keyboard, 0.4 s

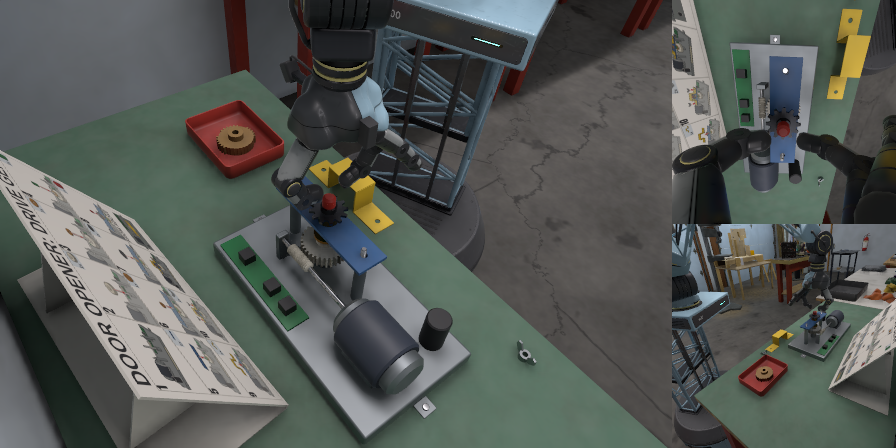R 25 492 494, 0 100 0, 80 0 60, 30, tips 0 -28 158, 30 124 157, 0 26 160, -30 124 157. Camera 676, 5 75 66, 100 -7 0

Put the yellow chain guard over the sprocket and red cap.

> d8 r10 w29 e12 z31 thumb 0 -13 12 middle 0 14 12
